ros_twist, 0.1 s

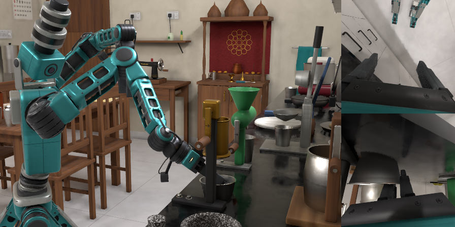R 500 -444 34, 73 -34 -60, 25 94 -22, 14. L 344 -42 252, 0 0 -100, 0 100 0, 94. Camera -43 -1416 456, 37 91 -20, 93 -38 -1

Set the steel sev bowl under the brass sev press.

right_twist: {linear: {x: 0.002, y: 0.004, z: 0.001}, angular: {x: 0.00, y: 0.00, z: 0.00}}
right_gripper: {position: 0.033}
left_twist: {linear: {x: 0.000, y: 0.000, z: 0.000}, angular: {x: 0.00, y: 0.00, z: 0.00}}
left_gripper: {position: 0.094}
